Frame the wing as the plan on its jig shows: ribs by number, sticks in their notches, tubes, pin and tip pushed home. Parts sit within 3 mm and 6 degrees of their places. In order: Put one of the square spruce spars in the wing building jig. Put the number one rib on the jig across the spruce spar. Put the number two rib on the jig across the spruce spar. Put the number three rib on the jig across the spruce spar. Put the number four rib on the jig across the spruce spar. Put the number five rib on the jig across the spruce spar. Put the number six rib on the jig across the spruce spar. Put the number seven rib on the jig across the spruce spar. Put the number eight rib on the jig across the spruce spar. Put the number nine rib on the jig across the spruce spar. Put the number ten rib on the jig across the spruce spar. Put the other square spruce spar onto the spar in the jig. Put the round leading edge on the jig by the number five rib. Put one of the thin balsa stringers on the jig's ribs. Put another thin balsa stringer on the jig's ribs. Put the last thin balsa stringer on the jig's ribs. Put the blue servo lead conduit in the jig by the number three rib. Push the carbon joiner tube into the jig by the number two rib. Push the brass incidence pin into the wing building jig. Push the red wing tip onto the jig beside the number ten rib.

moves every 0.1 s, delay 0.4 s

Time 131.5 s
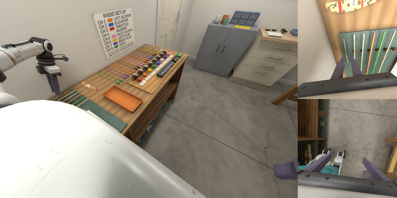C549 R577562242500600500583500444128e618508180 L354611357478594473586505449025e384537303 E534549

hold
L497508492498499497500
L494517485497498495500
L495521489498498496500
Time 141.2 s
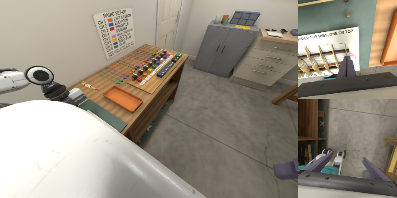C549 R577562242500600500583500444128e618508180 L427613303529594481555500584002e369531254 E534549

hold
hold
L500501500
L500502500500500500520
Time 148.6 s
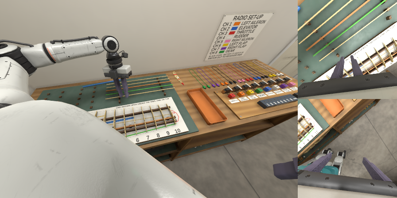C549 R577562242500600500583500444128e618508180 L464606346507598482595488472026e396538316 E534549

L519503521504518500500
L518503521504518500500
L519502522504517499500
L519502522504517499500
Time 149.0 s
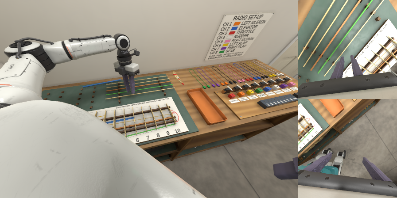C549 R577562242500600500583500444128e618508180 L473607355504599485584489447026e406539323 E534549

L519503522504518499500e523498508
L519503522504518499500
L519503522504517499500
L519503522504517499500
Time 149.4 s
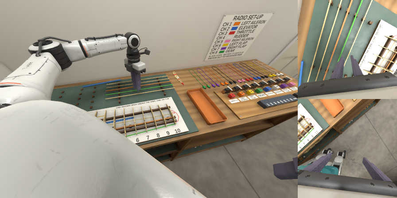C549 R577562242500600500583500444128e618508180 L481609365501599489566492425026e418540329 E534549

L518502520504516499500
L516502517504515500500
L512501514503512500500
L508501510502508499500
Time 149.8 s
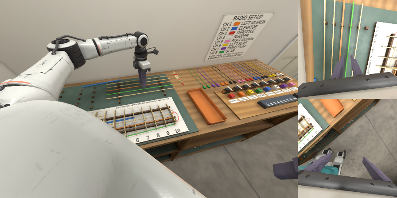C549 R577562242500600500583500444128e618508180 L490610375500600494543495410026e429540332 E534549

L505501506501504499500
hold
L501500501
L500500501501500500500
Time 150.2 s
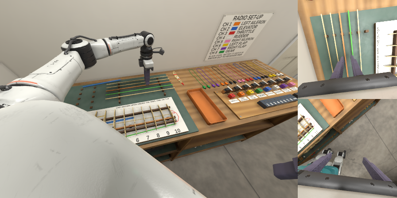C549 R577562242500600500583500444128e618508180 L496611382500600499524499403026e438540334 E534549

hold
hold
hold
L498509501
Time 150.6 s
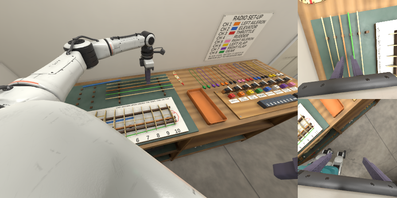C549 R577562242500600500583500444128e618508180 L497611383500600499522499402026e440541334 E534549

L496518503500500501500
L497520502
L500515501
L500509500
L500504500
